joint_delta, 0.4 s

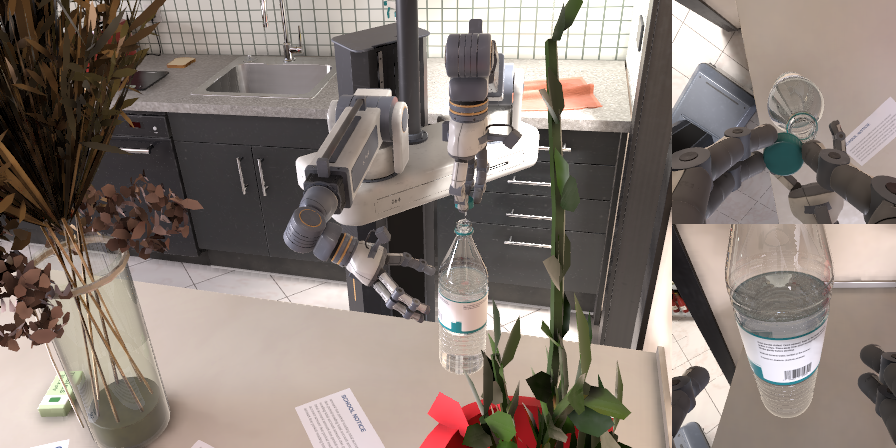R joints 45 85 15 61 -92 -7, 496 -315 165, 57 67 -48, 76 -65 0, 112, tips 0 -65 146, 12 64 147, -12 64 147. L joints -41 114 272 0 -113 165, 532 -246 353, 1 0 -100, 56 -83 0, 20, tips 0 21 145, 12 -13 146, -12 -20 146. Torso joints 680. Camera 1329 -845 918, -78 35 -52, 45 89 -9

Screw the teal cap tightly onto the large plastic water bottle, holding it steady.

R437499499505555528490t500504500i500494500m500494500 L500500500500500500485t500483493i500512495m500516494
